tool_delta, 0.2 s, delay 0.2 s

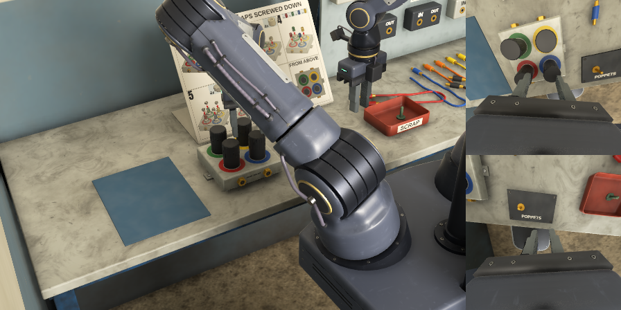R 254 706 1194, 0 100 0, 79 0 61, 24. L -4 736 1155, 0 100 0, 99 0 16, 52. Base. Camera 860, -3 57 82, 100 5 0

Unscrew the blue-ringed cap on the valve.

R500500500500500500500 L506518542500500513500
